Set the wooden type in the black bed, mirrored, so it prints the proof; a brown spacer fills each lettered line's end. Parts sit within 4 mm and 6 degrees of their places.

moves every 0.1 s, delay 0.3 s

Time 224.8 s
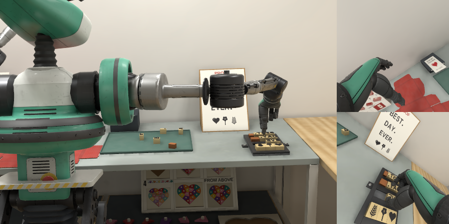C514 R577616648495600503509497600024t515520624i515574625m506543574r490540566l478539559e536561552 L397537697500600499500499400096t515512623i521394624m504394625r487393622l472396602e340541635

R441501514498524498500e500492502
R442501514498524498500e504499514
R443500514498524499500e507503526
R443500513497524499500e509508540
R443500514496525499500e510514551
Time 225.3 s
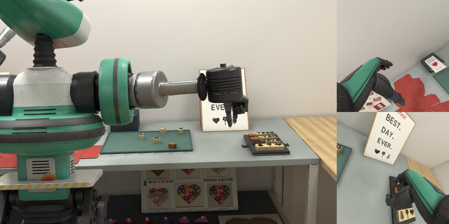C514 R549611653502600502548498588024t515520624i515574625m506543574r490540566l478539559e534555545 L397537697500600499500499400096t515512623i521394624m504394625r487393622l472396602e340541635

R443500514497525498500
R443501514496524498500
R446500513496523499500
R451500511496521500500
R455502510496519500500e483507558
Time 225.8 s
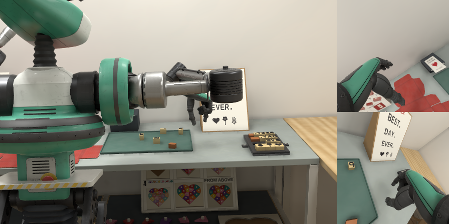C514 R519611659505600497581498558024t515520624i515574625m506543574r490540566l478539559e537560566 L397537696500600499500499400096t515512623i521394624m504394625r487393622l472396602e340541635

R457509510496519500500e480490554
R458517510497519500500e475480552
R462521509497518500500e473484546
R468521507497516500500e475493537
R476517505498512500500e480498526
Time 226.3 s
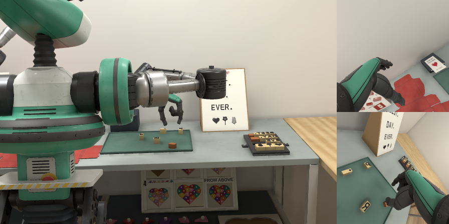C514 R494613664503600491597499525024t515520624i515574625m506543574r490540566l478539559e529564599 L397537696500600499500499400096t515512623i521394624m504394625r487393622l472396602e340541635

R485512503499508501500e486499516
R492507501500505501500e492499508
R497503500
hold
hold
